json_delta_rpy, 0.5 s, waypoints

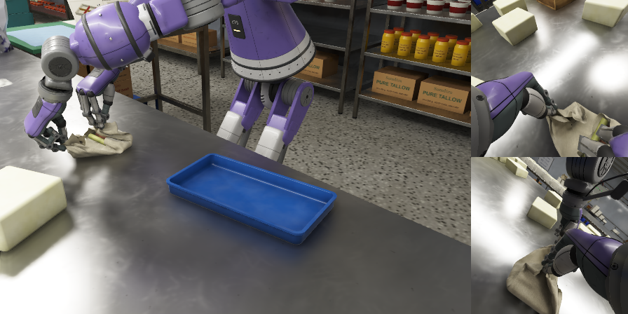R 518 19 67, 12 3 -99, 97 23 12, 0, tips 15 38 126, 24 48 125, 8 48 126, -10 43 56. L 616 23 48, -44 -14 -89, -86 36 36, 0, tips 16 -40 125, 23 -46 124, 6 -50 127, -10 -43 56. Base. Camera 944 931 466, -62 -64 -46, -72 69 0

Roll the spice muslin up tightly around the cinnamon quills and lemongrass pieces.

{"right": {"position": {"x": 9.5, "y": 2.2, "z": -25.1}, "rotation": {"roll": 0.5, "pitch": -1.2, "yaw": -0.1}, "thumb": {"thumb_x": 1.4, "thumb_y": 24.7, "thumb_z": -9.6}, "index": {"index_x": -2.9, "index_y": -8.6, "index_z": -3.6}, "middle": {"middle_x": -3.3, "middle_y": -10.7, "middle_z": -5.8}, "ring": {"ring_x": 0.0, "ring_y": 0.0, "ring_z": -0.1}}, "left": {"position": {"x": -0.1, "y": -0.1, "z": -0.1}, "thumb": {"thumb_x": 1.6, "thumb_y": -21.6, "thumb_z": -8.5}, "index": {"index_x": -2.6, "index_y": 6.4, "index_z": -3.0}, "middle": {"middle_x": -1.1, "middle_y": 12.1, "middle_z": -7.1}, "ring": {"ring_x": 0.0, "ring_y": 0.4, "ring_z": 0.6}}}
